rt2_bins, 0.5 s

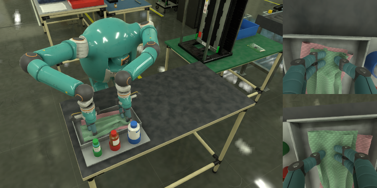R 543 -348 31, 0 0 -100, -100 9 0, 19, tips 0 -19 145, 12 17 147, -12 17 147. L 552 -176 32, 5 -1 -100, 99 -10 5, 18, tips 0 18 146, 12 -17 147, -12 -17 147. Base. Camera 1188 -483 798, -64 40 -66, 52 85 1

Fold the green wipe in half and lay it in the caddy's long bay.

0 128 128 128 128 128 128 160 128 104 128 128 128 128 128 128 128 128 128 128 128 128 128 216 128 128 128 128 127 129 128 128 128 128 128 128
